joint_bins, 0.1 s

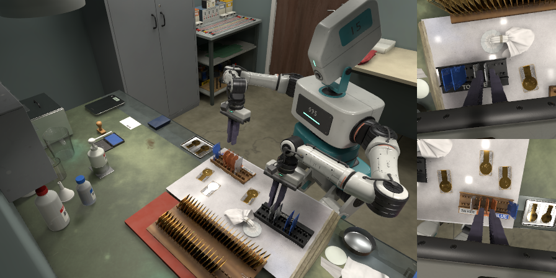R joints 97 37 -76 106 96 -102 50, 444 -135 176, 10 4 -99, 34 -94 0, 13. L joints 96 47 -90 120 84 -92 98, 429 188 90, 20 7 -98, 41 -91 2, 16. Torso joints 250. Base. Camera 914 750 942, -30 -74 -60, -92 40 -3

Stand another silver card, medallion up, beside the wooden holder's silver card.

128 128 128 128 128 128 128 25 128 128 128 128 128 128 128 31 128 128 128 128
